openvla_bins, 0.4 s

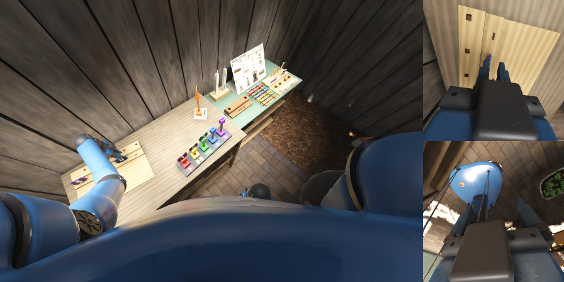R 185 306 736, 0 47 88, 99 -12 7, 94. L -566 85 868, 16 37 91, 56 73 -40, 21. Base. Camera 1718, 0 -48 -88

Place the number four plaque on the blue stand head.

128 128 128 128 128 128 255 112 137 137 127 127 131 57 128 128 128
